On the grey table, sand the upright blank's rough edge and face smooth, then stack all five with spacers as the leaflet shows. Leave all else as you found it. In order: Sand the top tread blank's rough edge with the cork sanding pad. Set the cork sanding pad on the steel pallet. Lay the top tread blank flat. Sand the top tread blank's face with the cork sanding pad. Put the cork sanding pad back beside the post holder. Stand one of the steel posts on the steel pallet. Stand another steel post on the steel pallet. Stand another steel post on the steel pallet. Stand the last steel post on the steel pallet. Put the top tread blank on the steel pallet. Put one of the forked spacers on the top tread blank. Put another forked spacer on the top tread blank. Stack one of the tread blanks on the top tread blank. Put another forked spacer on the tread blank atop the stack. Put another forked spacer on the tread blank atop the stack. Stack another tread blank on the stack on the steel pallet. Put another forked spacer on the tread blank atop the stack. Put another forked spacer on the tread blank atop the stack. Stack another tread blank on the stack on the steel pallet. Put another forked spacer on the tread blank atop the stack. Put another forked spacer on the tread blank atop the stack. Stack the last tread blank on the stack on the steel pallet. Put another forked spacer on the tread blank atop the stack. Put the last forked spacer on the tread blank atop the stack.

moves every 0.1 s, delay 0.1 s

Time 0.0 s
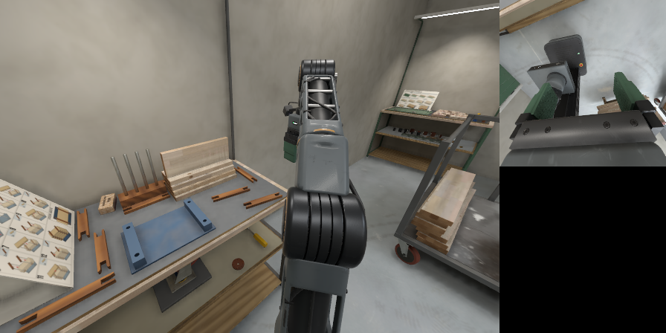C528 R534556368500600500584500554094e520551297 E468528

hold
E510509
E534530
E562554
E578568
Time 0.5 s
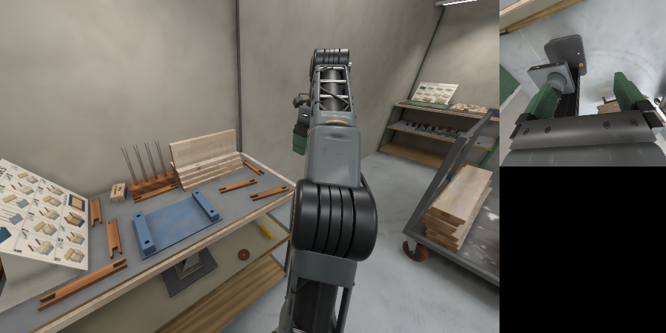C532 R544555365500600500588500548094e525549295 E472531

E572562
hold
hold
hold
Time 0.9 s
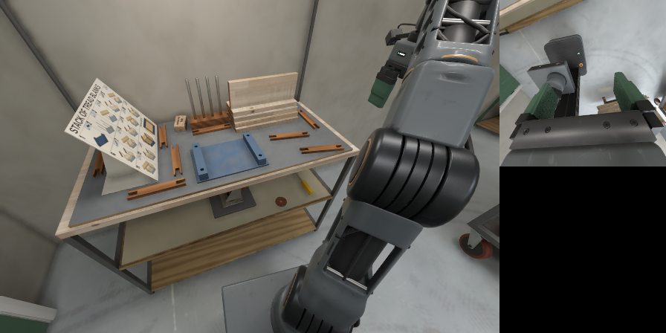C546 R580549348500600500598500522094e543544287 E488545

hold
hold
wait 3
R500497500e500497500
R500492500e500492500
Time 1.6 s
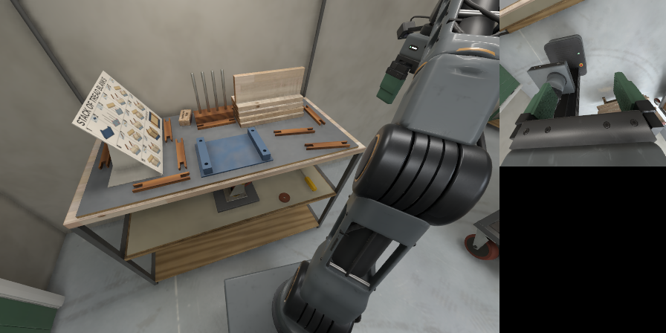C546 R582549347500600500598500521094e544544286 E488546

R500488500e500487500
R500484500e500483500
R500480500e500480500
R500475500e501479502
